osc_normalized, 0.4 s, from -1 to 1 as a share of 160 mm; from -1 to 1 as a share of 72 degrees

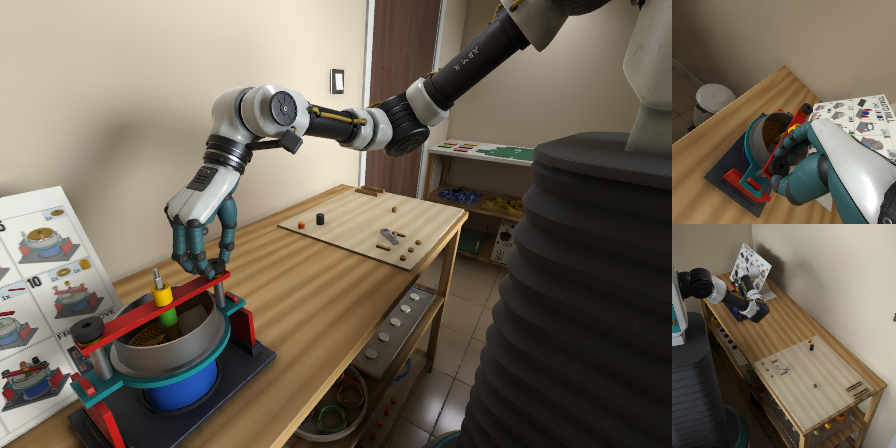R 465 -416 177, 0 0 -100, 93 37 0, 20, tips 13 29 124, 24 65 126, 6 64 125, -10 40 58, -21 40 54. Base. Camera 593 5 425, -59 -69 -41, -76 65 2

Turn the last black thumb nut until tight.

[0.000, -0.002, 0.001, -0.002, 0.002, -0.387, 0.89, 0.000, 0.000, 0.000, 0.000, 0.000, 0.000, 0.000, 0.000, 0.000, 0.001, 0.004, -0.007, -0.004, 0.009, -0.012, 0.000, 0.000, 0.000]
